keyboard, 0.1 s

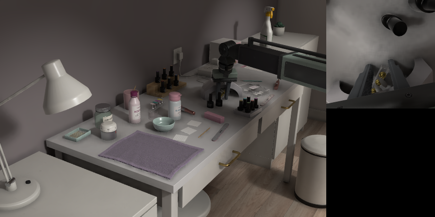R 281 695 1865, -3 97 22, -99 0 -13, 32. Camera 709, 0 38 93, 100 0 0

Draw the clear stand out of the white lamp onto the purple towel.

> d4 e2
